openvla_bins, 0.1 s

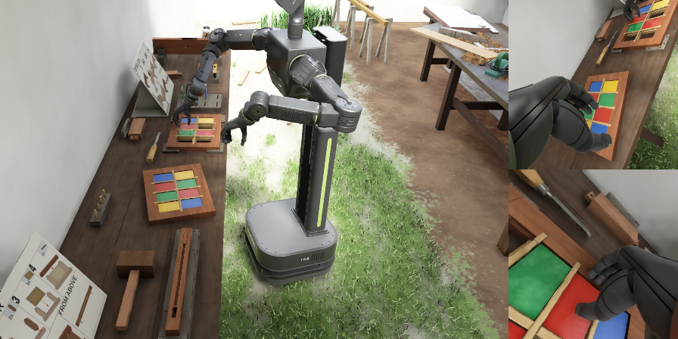R -349 -227 2192, 9 83 56, -100 9 3, 38, tips 12 14 105, 18 65 106, 3 65 106, -10 66 102, -23 67 92. L -66 -103 1610, -2 83 56, 87 29 -40, 39, tips 13 -14 105, 17 -65 106, 3 -65 105, -11 -66 102, -23 -68 92. Base. Camera 1076, 2 -83 -55

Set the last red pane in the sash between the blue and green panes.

128 128 128 128 128 128 129 128 128 128 128 128 128 128 128 128 128 128 128 128 128 128 128 128 128 128 128 128 125 128 128 128 128 128 128 128 128 128 128 128 128 128 128 128 128 128 128
